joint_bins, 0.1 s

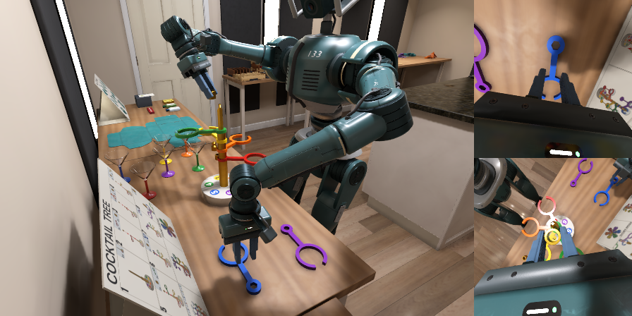R joints 104 21 -88 74 -50 95 -77, 452 -19 371, -36 35 -86, 70 71 0, 27. L joints 86 47 -114 72 -84 64 106, 530 354 65, 0 0 -100, 99 -13 0, 28. Torso joints 467. Base. Camera 741 766 566, -38 -80 -46, -90 44 -2

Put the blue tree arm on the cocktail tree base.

128 128 128 128 128 128 128 1 127 128 128 127 128 128 132 64 128 128 128 128
